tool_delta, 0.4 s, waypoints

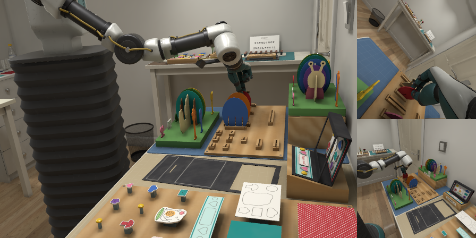R 202 307 1177, 27 96 8, 22 -14 97, 0, tips 15 41 124, 24 54 125, 6 53 125, -10 40 62, -21 39 56. Base. Camera 383, -3 31 95, 100 9 0

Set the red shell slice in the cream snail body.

R494503430500500500500t502516493i498491496m500492496r500501496l500500497 B500500500
